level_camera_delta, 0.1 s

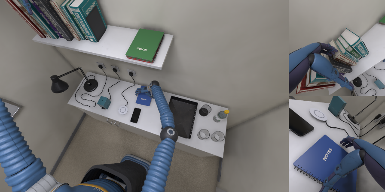R -126 1221 583, -3 99 -11, -96 0 28, 116, tips 15 -49 122, 23 135 125, 6 135 125, -11 136 120. L -488 283 617, 0 100 0, -34 0 -94, 116, tips 15 27 139, 23 -111 142, 6 -111 142, -10 -112 137. Camera 1234, -10 90 43, 99 11 0

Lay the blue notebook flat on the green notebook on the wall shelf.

R500506500500500500500t500500500i500501499m500500500r500500500 L500500500500500500500
